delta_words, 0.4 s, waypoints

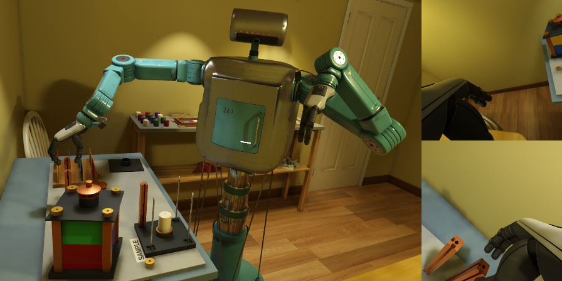R -446 420 965, 0 100 0, -90 0 -43, 41, tips 15 19 125, 24 74 126, 6 75 125. L 288 196 801, 0 100 0, 42 0 91, 96, tips 15 12 123, 21 -106 124, 4 -106 125. Base. Camera 1384, 3 29 96, 99 -11 0

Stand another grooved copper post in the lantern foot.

R down 24 near 1 tipaway 0 close 17t500509500i500490500m500492500 L right 0 B500500500
